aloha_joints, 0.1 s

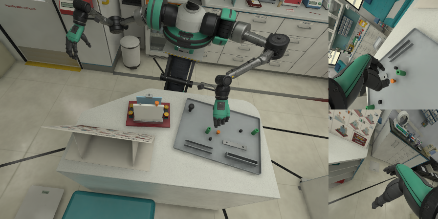R joints 4 59 41 110 60 -99 7, 399 -521 222, -1 0 -100, 98 -20 -1, 96, tips 15 -12 123, 21 106 124, 4 106 125, -13 107 122, -28 104 102. L joints 118 58 -121 110 55 -66 62, 546 284 115, 1 25 -97, -100 -7 -3, 17, tips 15 -25 124, 15 -69 126, 6 -43 74, -10 -40 66, -22 -39 59. Torso joints 288. Base. Camera 1055 84 868, -55 -9 -83, -27 96 8
[2.052, 1.017, -2.113, 1.917, 0.962, -1.144, 1.075, 0.17, 0.015, -0.025, 0.124, 0.015, -0.069, 0.126, 0.006, -0.043, 0.074, -0.010, -0.040, 0.066, -0.022, -0.039, 0.059, 0.071, 1.036, 0.719, 1.926, 1.053, -1.720, 0.124, 1.00, 0.015, -0.012, 0.123, 0.021, 0.106, 0.124, 0.004, 0.106, 0.125, -0.013, 0.107, 0.122, -0.028, 0.104, 0.102, 0.288, 0.000, 0.000, 0.000]

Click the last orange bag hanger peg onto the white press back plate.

[1.991, 1.113, -2.132, 1.909, 0.892, -1.025, 0.988, 0.17, 0.015, -0.025, 0.124, 0.015, -0.069, 0.126, 0.006, -0.044, 0.074, -0.010, -0.040, 0.066, -0.021, -0.039, 0.059, 0.071, 1.036, 0.719, 1.925, 1.052, -1.719, 0.123, 1.00, 0.015, -0.012, 0.123, 0.021, 0.106, 0.124, 0.004, 0.106, 0.125, -0.013, 0.107, 0.122, -0.028, 0.104, 0.102, 0.288, 0.000, 0.000, 0.000]
